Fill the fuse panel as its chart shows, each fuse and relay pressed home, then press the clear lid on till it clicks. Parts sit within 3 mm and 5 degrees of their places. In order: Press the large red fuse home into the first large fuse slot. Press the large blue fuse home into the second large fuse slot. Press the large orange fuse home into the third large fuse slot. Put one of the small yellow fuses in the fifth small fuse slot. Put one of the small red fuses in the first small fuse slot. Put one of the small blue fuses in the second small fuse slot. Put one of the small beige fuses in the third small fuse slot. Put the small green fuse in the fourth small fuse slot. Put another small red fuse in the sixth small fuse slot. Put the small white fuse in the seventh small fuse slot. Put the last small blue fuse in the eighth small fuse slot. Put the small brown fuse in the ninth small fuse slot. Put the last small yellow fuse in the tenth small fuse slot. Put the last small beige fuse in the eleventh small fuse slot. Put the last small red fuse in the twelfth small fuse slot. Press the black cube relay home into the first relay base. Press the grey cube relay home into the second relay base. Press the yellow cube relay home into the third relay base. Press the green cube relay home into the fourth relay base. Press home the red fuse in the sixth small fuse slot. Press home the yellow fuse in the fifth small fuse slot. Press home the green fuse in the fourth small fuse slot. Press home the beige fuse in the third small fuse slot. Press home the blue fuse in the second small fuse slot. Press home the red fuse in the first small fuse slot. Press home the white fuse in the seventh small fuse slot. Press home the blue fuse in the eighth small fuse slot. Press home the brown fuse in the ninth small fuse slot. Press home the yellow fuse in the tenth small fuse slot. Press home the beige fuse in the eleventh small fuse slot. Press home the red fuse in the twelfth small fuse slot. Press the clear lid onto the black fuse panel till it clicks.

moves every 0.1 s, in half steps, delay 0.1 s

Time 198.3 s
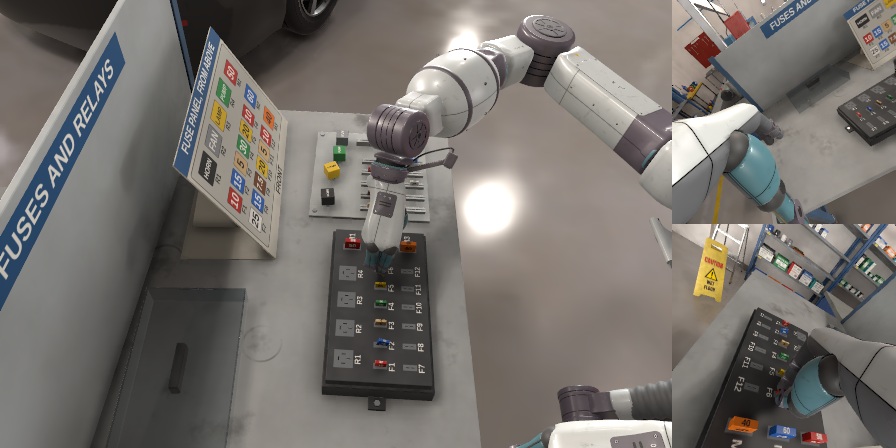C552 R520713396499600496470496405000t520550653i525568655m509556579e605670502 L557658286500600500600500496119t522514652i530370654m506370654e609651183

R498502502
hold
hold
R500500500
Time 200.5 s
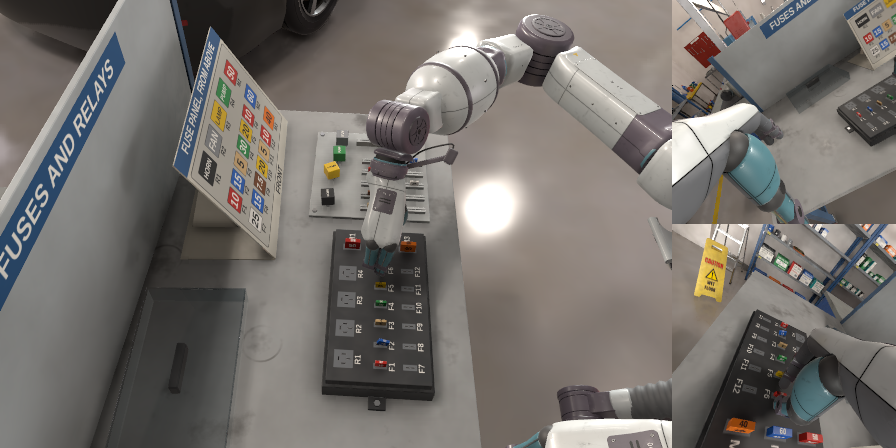C552 R520710397499600497470497405003t521541653i524575655m509553589e605669502 L556658286500600500600500496119t522514652i530370654m506370654e609651183

R511460543498508500500m500501502
R519476564498512500500m500501502
R527490586496514501500e583504539
R532496602496516501500e595504538
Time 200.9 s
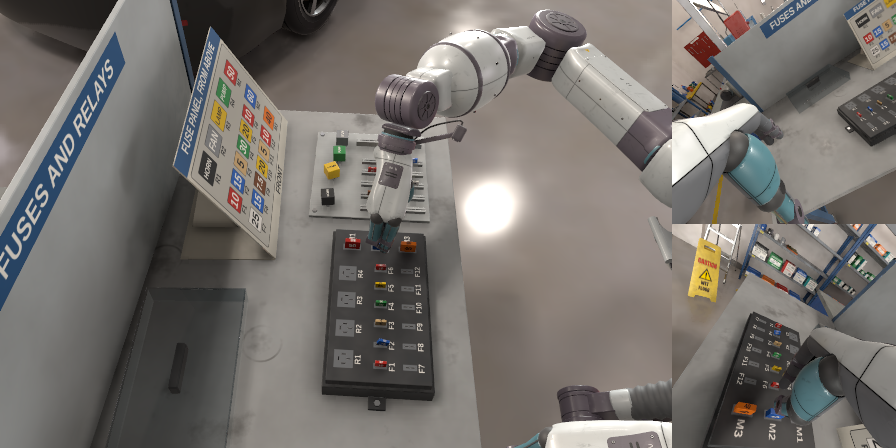C552 R524703409498600495464495407003t521541653i524575655m509554592e616668507 L556658286500600500600500496119t522514652i530370654m506370654e609651183

R535500613496518501500e605508536
R535498615498518500500e609508533
R536500617498518500500
R535502615498518500500
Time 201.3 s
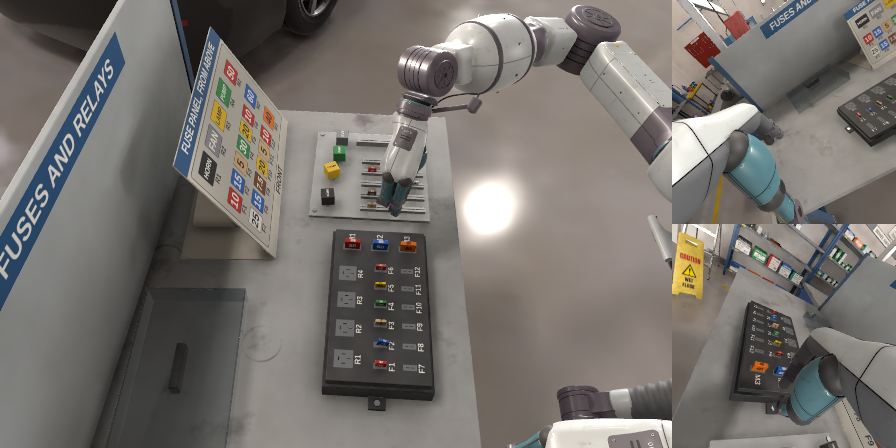C552 R531703431496600493452492412003t521541653i524575655m509554593e638670514 L556658286500600500600500496119t522514652i530370654m506370654e609651183

R535502615498520500500
R535502615498518502500
R530512602498516502500
R525526585498514500500
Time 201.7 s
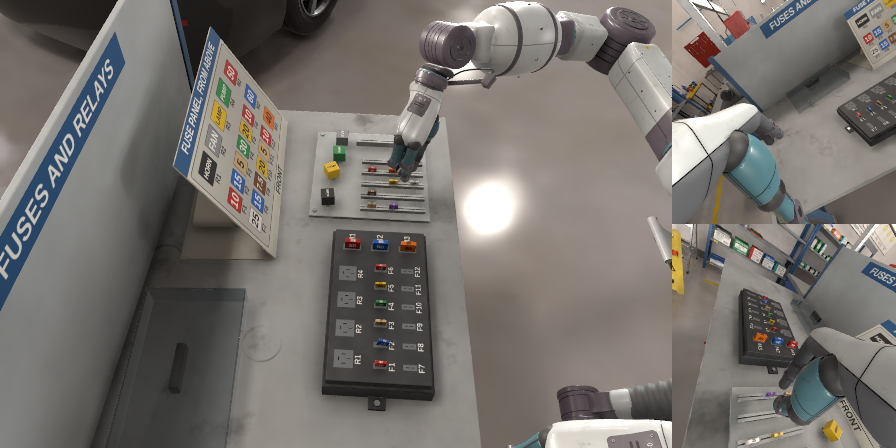C552 R537703452494600492443490419003t521541653i524575655m509554593e653672516 L556658286500600500600500496119t522514652i530370654m506370654e609651183

R517540554
R507542527500504500500
R501530506
R500512500
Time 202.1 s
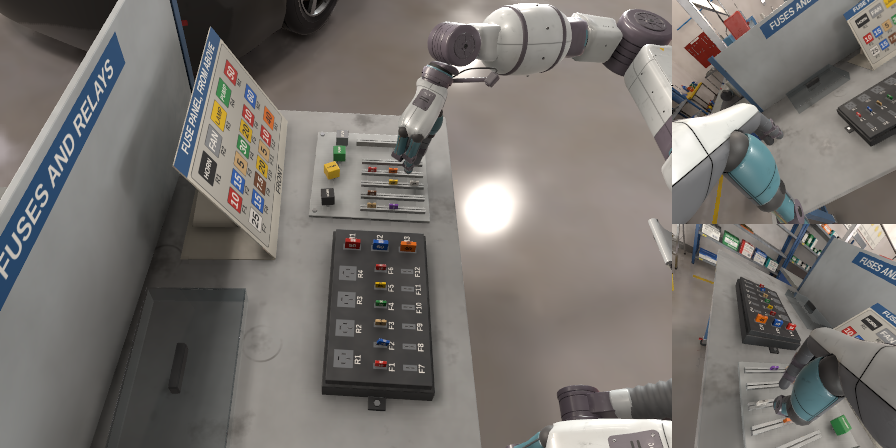C552 R540711461493599491439489422003t521541653i524575655m509554593e664674516 L556658286500600500600500496119t522514652i530370654m506370654e609651183

hold
R500500500
hold
R500502500500498500500
R502504498500492500500
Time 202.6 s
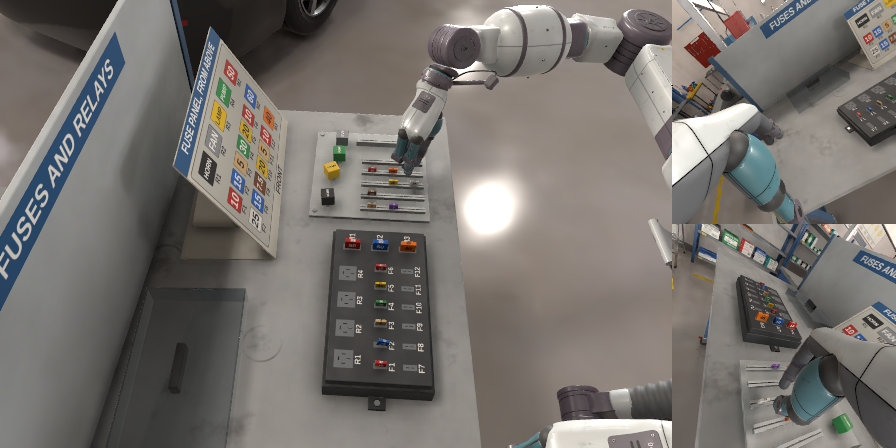C552 R540711461493599492439489422003t521541653i524575655m509554593e664674516 L556658286500600500600500496119t522514652i530370654m506370654e609651183

R504508497500484500500
R505512495500476498500
R507516496500470498500
R507516495500466500500
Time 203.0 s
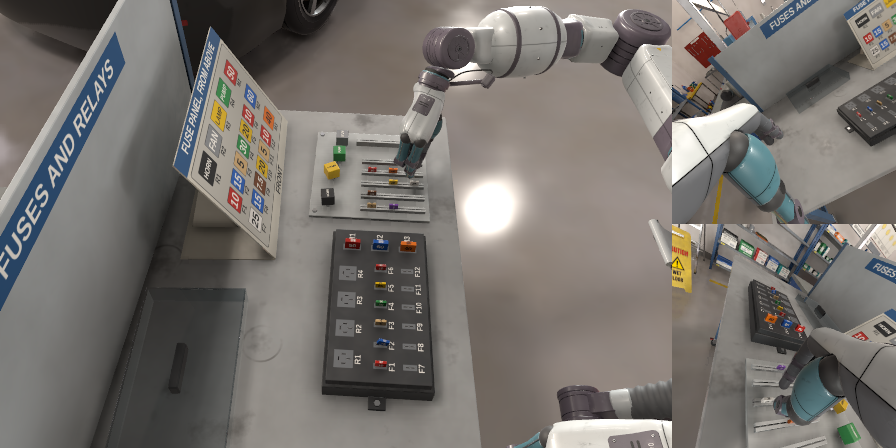C552 R542714460495599491451489413003t521541653i524575655m509554593e661674516 L556658286500600500600500496119t522514652i530370654m506370654e609651183

R507518495500468500500
R507522495502472500500
R505526497502480498500
R502528498
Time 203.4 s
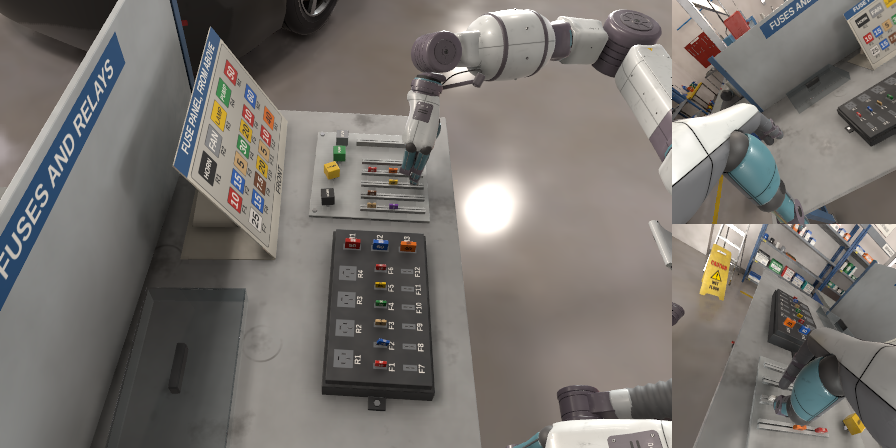C552 R543718459496599490469490405003t521541653i524575655m509554593e656674516 L556658286500600500600500496119t522514652i530370654m506370654e609651183

R502526498
R502516500500500500500
hold
hold
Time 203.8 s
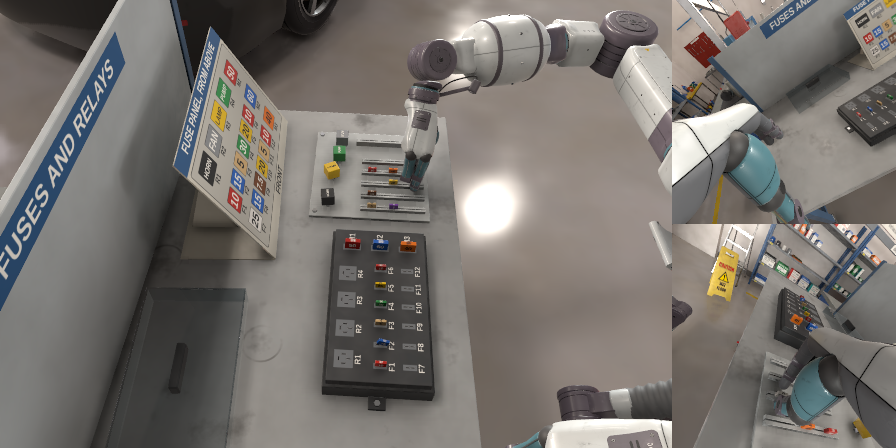C552 R543721459497599490470490405003t521541653i524575655m509554593e656674516 L556658286500600500600500496119t522514652i530370654m506370654e609651183

hold
Rt500502501i500496500
Rt501504501i501494500
Rt501505500i501493500
Rt500506500i501493500
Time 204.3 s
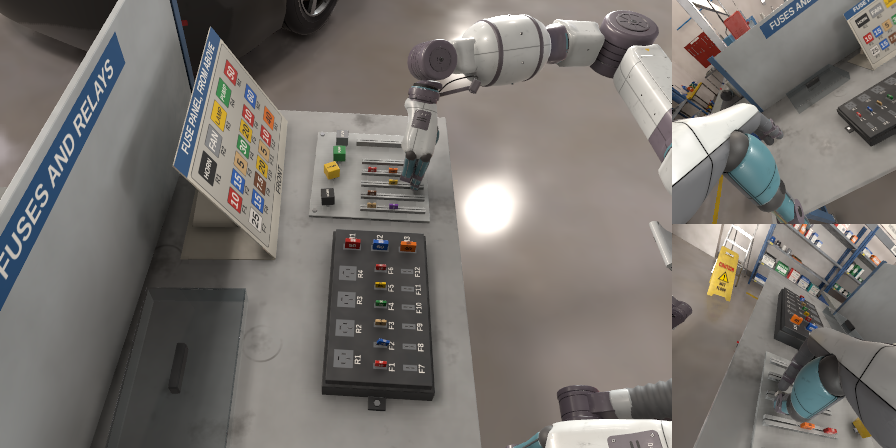C552 R543721459497599490470490405000t521543654i524571656m509554593e656674516 L556658286500600500600500496119t522514652i530370654m506370654e609651183

Rt500506500
Rt500502499
Rt501505498i501493498m500500499
Rt501508496i502490496m500499496
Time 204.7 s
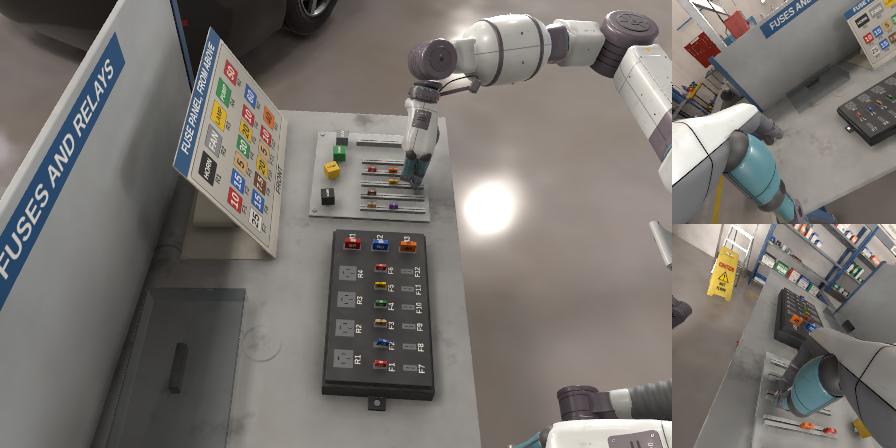C552 R543721459497599490470490405000t521546654i525568656m509554593e656674516 L556658286500600500600500496119t522514652i530370654m506370654e609651183

Rt501510497i502490496
Rt501511497i502490497m500500496
Ri501490497m500500496
Rm500500496
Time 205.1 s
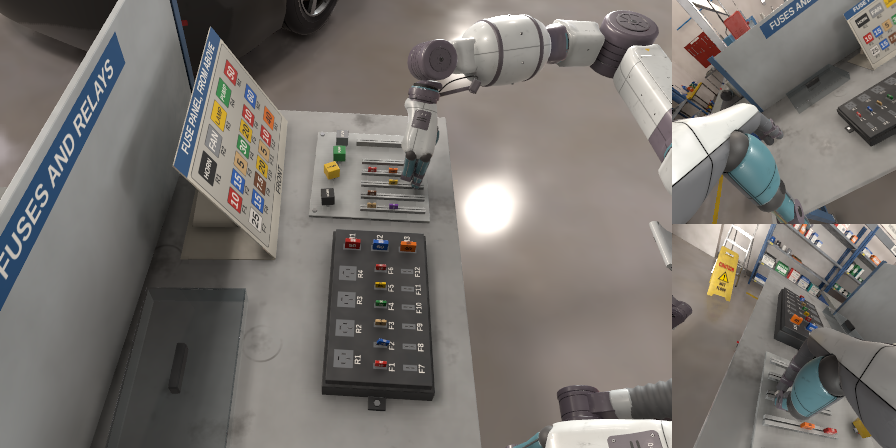C552 R543721459497599490470490405000t521547653i525567656m509554587e656674516 L556658286500600500600500496119t522514652i530370654m506370654e609651183

Rm500500496
hold
R500492500m500500496
R500482498
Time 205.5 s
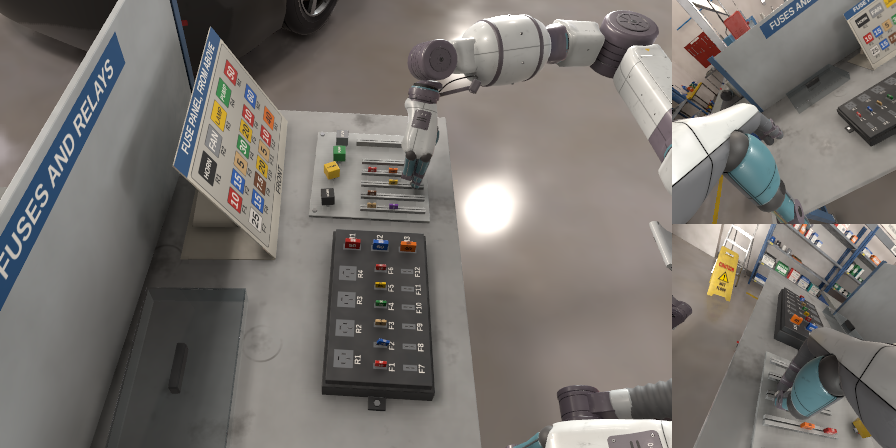C552 R543721459497599490470490405000t521546653i525566655m509554583e656674516 L556658286500600500600500496119t522514652i530370654m506370654e609651183

R500464498
R500448498m500501498
R498430490
R497422474
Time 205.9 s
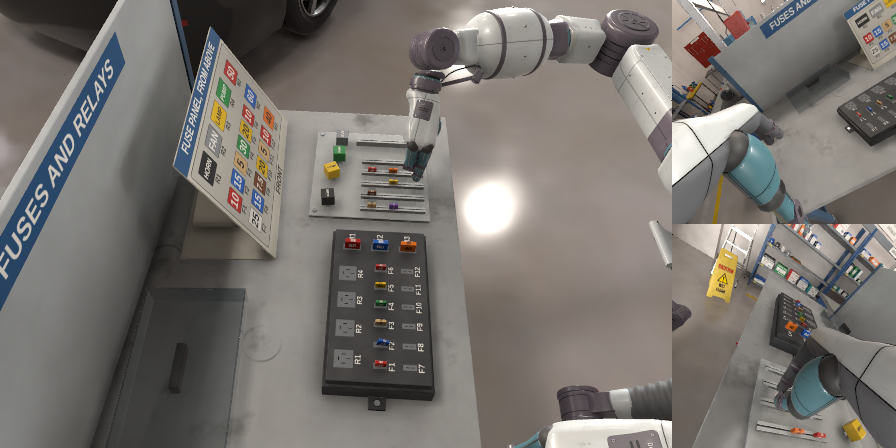C552 R543713459497599490470490405000t521546653i525566655m509554580e656674516 L556658286500600500600500496119t522514652i530370654m506370654e609651183

R493436446t502510497m500502499
R490462418e461490498
R488486396e454488495 Le506496499
R488496388
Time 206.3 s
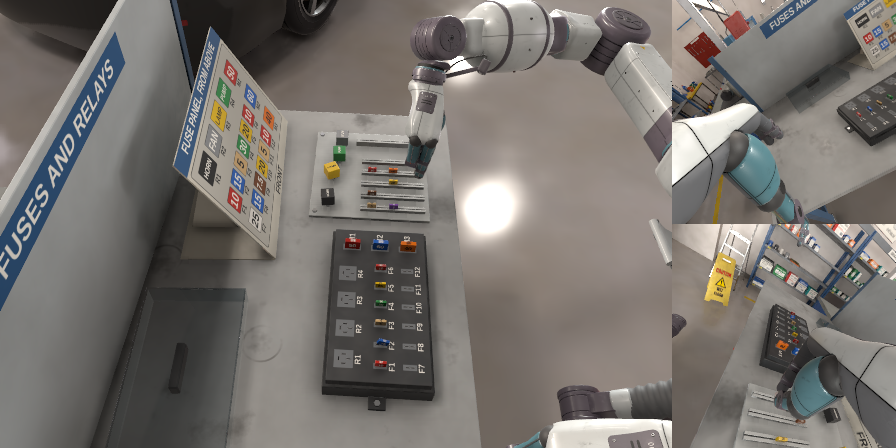C552 R541702444497600491470490405000t521546653i525566655m509556579e648672515 L556658286500600500600500496119t522514652i530370654m506370654e610650183

R489500384
R489500382
R487502384
R487500384e429488483
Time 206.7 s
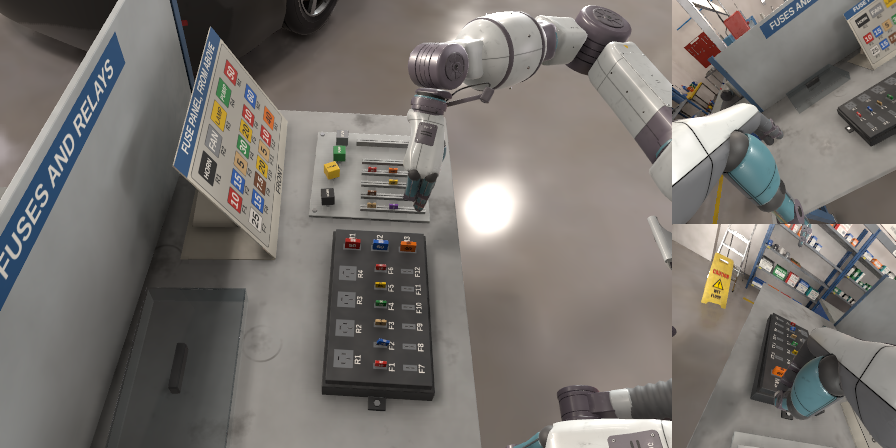C552 R539702421498600491470491405000t521546653i525566655m509556579e635670513 L556658286500600500600500496119t522514652i530370654m506370654e610650183

R487500384e427484480
R489500384e424486476
R490502386e418488469
R487500384e416484466
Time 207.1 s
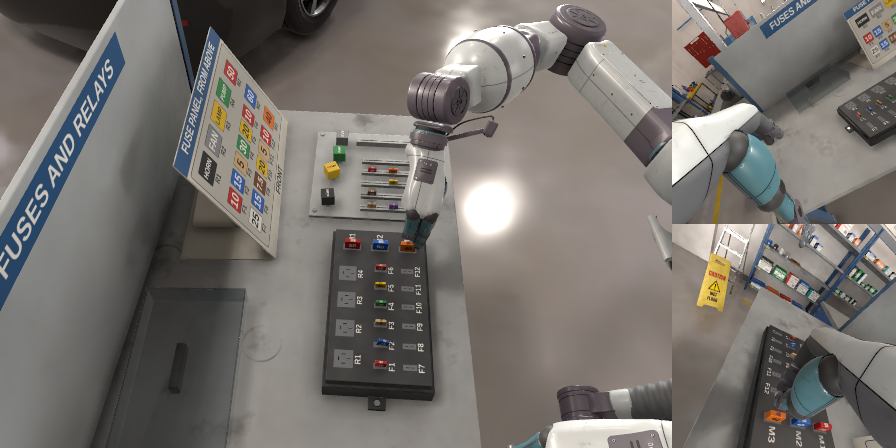C552 R536702401498600491470491405000t521546653i525566655m509556579e623668510 L556658286500600500600500496119t522514652i530370654m506370654e610650183

R487500384e415484462
R489502384e411486454
R489500384e413482450 Le496504501
R487500384e411478442
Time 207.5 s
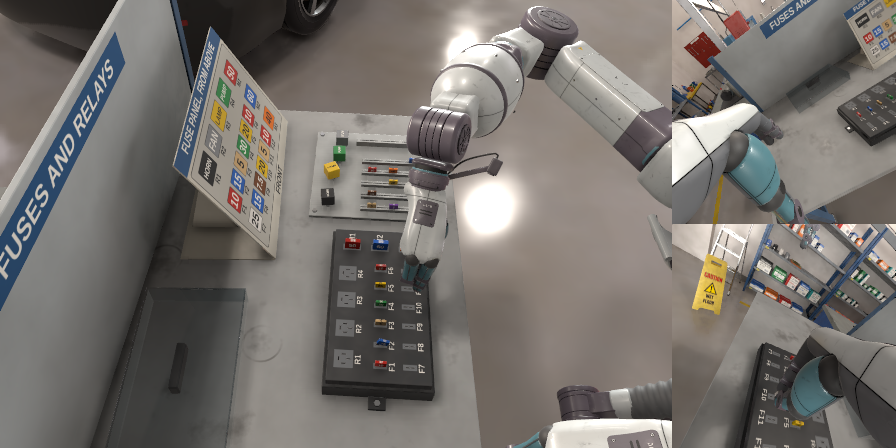C552 R533702375498600491470491405000t521546653i525566655m509556579e600663499 L556658286500600500600500496119t522514652i530370654m506370654e610650183

R489502392498498502500e420482445
R488500400e428480445
R492502418
R493506432
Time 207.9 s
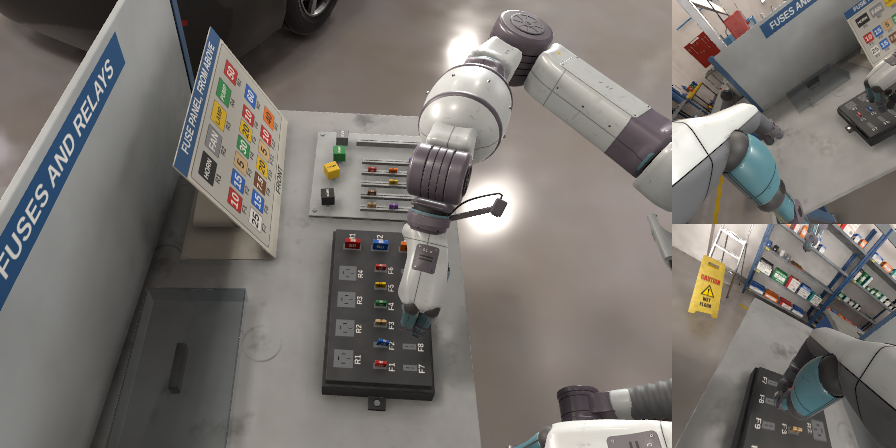C552 R531702355497600491471491405000t521546653i525566655m509556579e585659487 L556658286500600500600500496119t522514652i530370654m506370654e609651183

R495522452
R496536468
R497540484
R501532494e498512502
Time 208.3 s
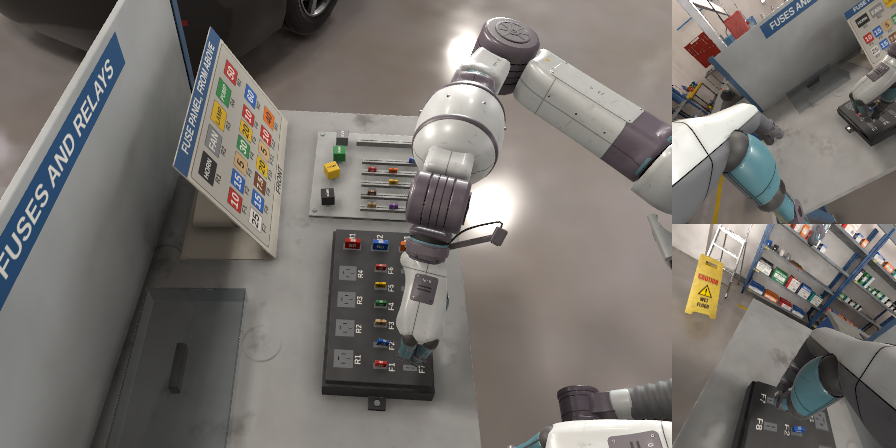C552 R530707347497600491471490405000t521546653i525566655m509556579e580660483 L556658286500600500600500496119t522514652i530370654m506370654e609651183

R500518500e503504505
hold
R500502500
hold
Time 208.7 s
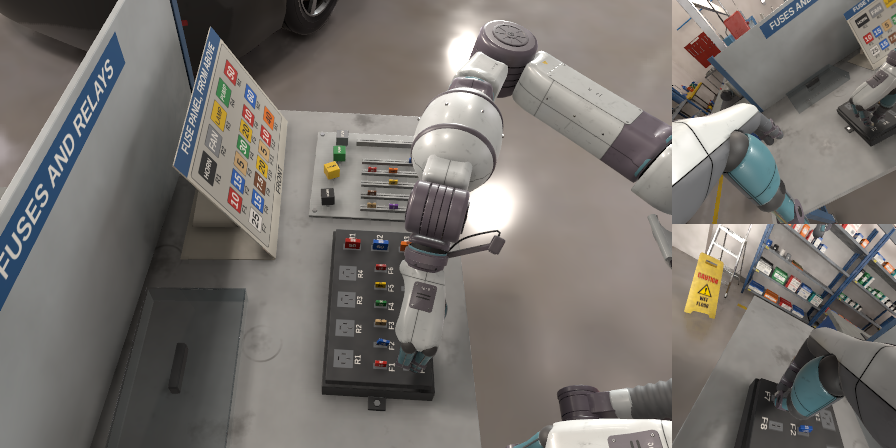C552 R530710347497599490471490405000t521546653i525566655m509556579e579662483 L556658286500600500600500496119t522514652i530370654m506370654e609651183

hold
R498502500
R496504501
R498508500
R498510500
R500508500
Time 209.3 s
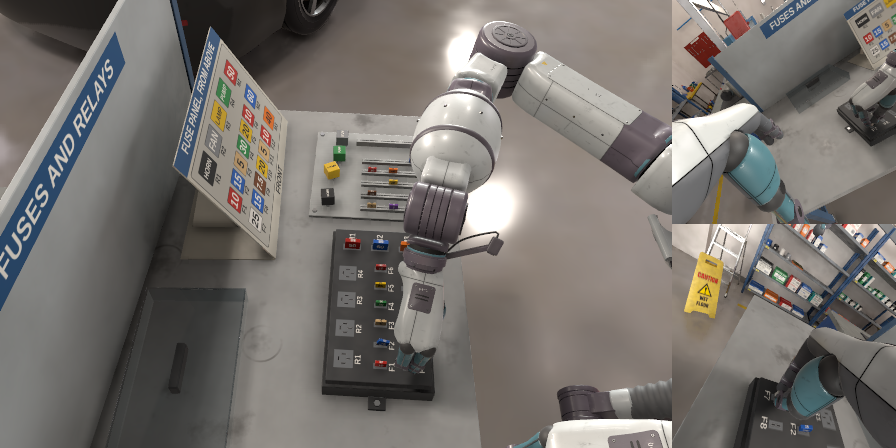C552 R530712347497599490471490405000t521546653i525566655m509556579e579663482 L556658286500600500600500496119t522514652i530370654m506370654e609651183

hold
hold
Rt503516495i503485495m500499501
Rt503519493i503481493
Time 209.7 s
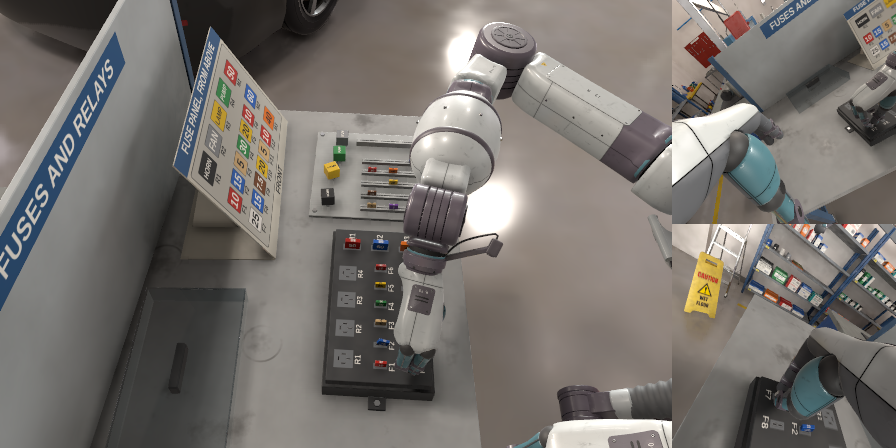C552 R530712347497599490471490405000t521546653i525566655m509556579e579663482 L556658286500600500600500496119t522514652i530370654m506370654e609651183

R500504500502502500500t503520493
R498506500504502499500i503480492m500500499
R498508500506500499500
R498510500507500496500
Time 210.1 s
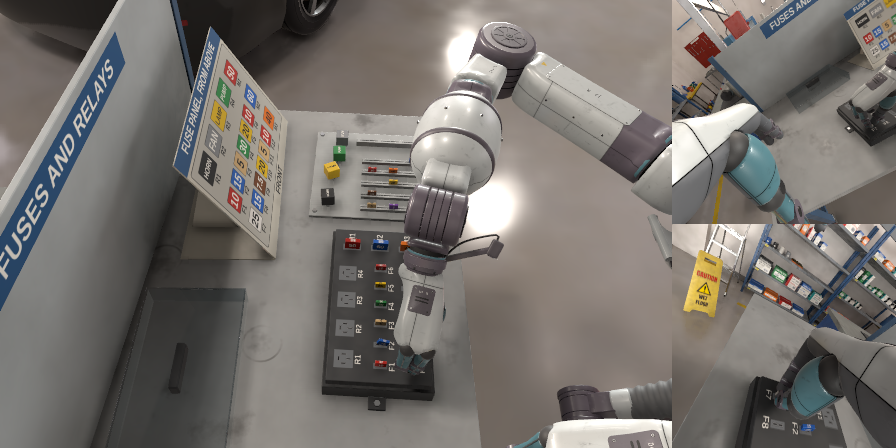C552 R530712347497600492470491405000t521547653i525566655m509555579e578662482 L556658286500600500600500496119t522514652i530370654m506370654e609651183

R498510500507500496500
R498512500508500498500
hold
hold
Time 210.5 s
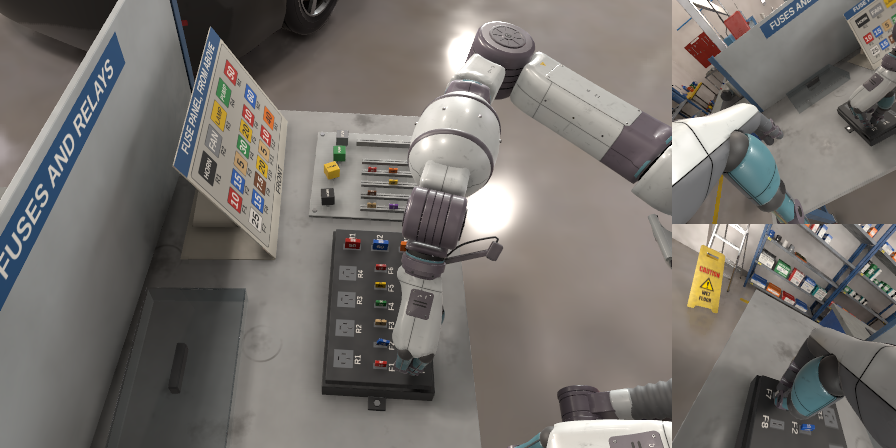C552 R530712347498600496470495405000t521547653i525566655m509555578e577661480 L556658286500600500600500496119t522514652i530370654m506370654e609651183

hold
Rt504523492i504477491
Rt505528488i505471487
R498518502t506529488i506470486
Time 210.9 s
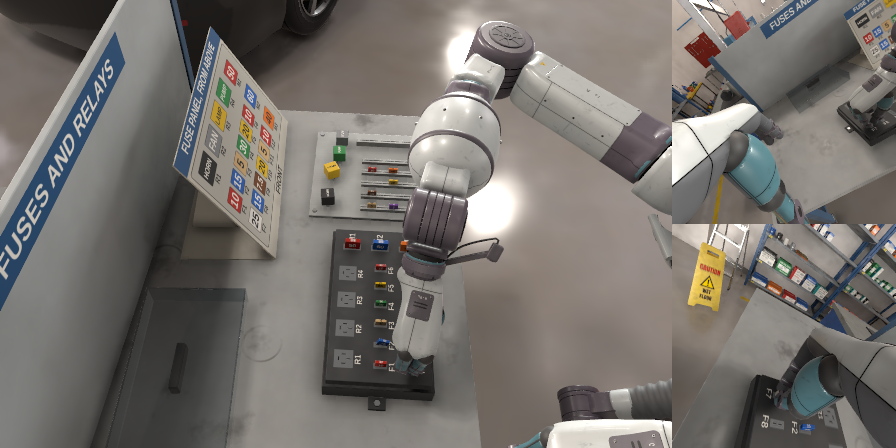C552 R530713347498600496470496405000t521548653i526567656m509555578e576661480 L556658286500600500600500496119t522514652i530370654m506370654e609651183

R499524504t505528488
R501524504
Rt504528488
hold
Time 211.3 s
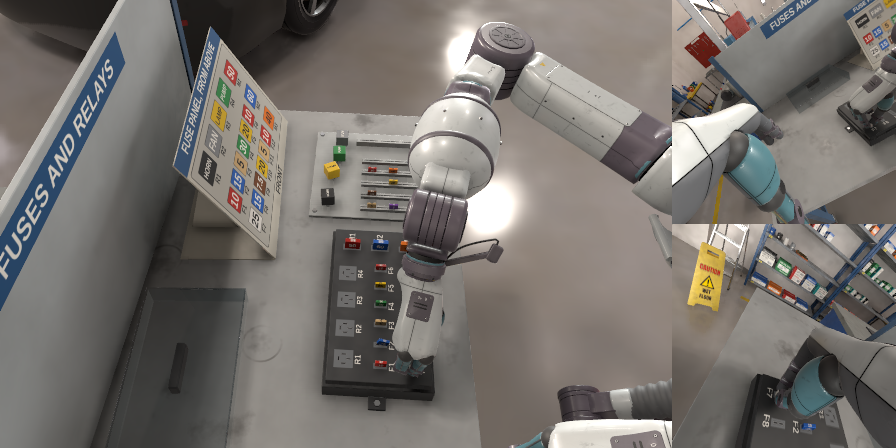C552 R530713347498600496470496405000t521549653i525567656m509555578e576661480 L557658286500600500600500496119t522514652i530370654m506370654e609651183

hold
R498512502
R498504502
hold
R500502502
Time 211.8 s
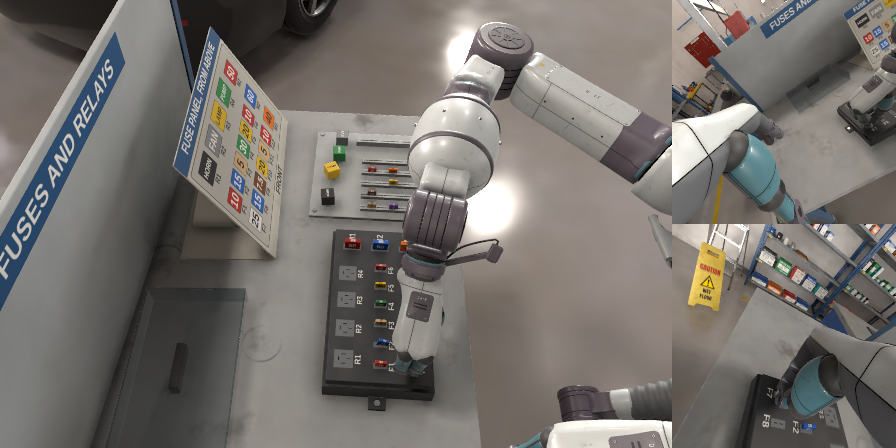C552 R530713347498600497470496405000t521549653i525567656m509555578e576661480 L556658286500600500600500496119t522514652i530370654m506370654e609651183

R500502502e500496498
Re500496498
hold
R500500500
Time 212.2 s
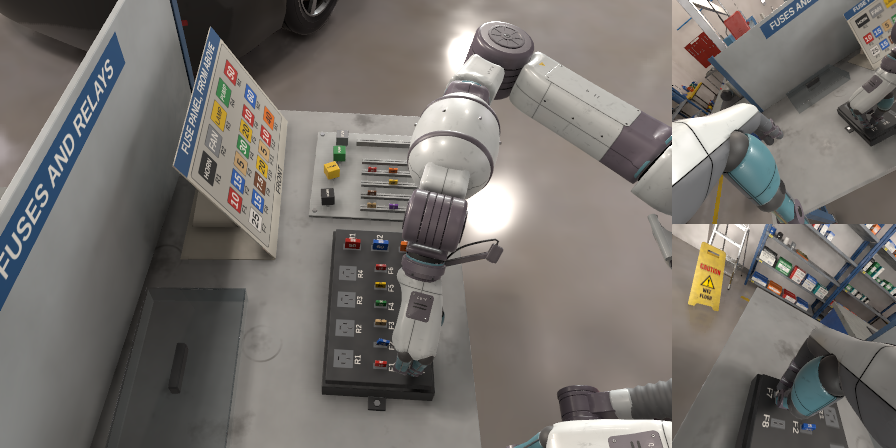C552 R530713347498600497470496405000t520549653i525567656m509555578e576661480 L556658286500600500600500496119t522514652i530370654m506370654e609651183

hold
hold
hold
hold
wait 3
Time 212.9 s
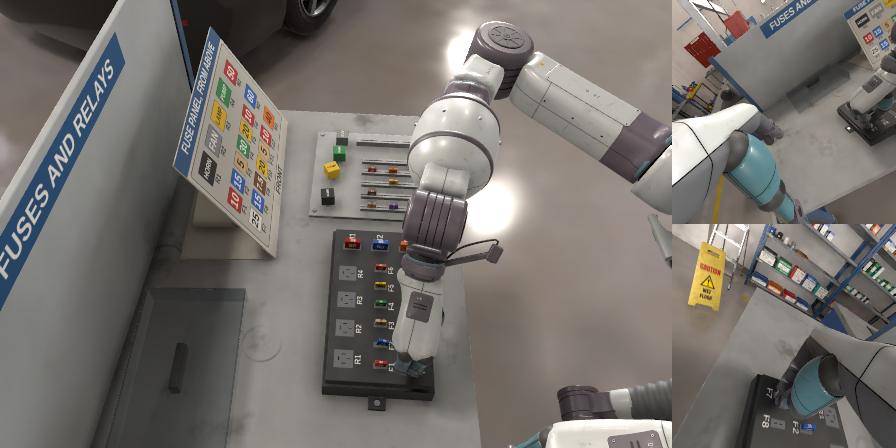C552 R530713347498600497470496405000t520549653i525567656m509555578e576661480 L556658286500600500600500496119t522514652i530370654m506370654e609651183

Rt503520492i504478491
Rt501506498i501493498
Rt500499500i500501500
hold
Ri500501500
Rt500499500
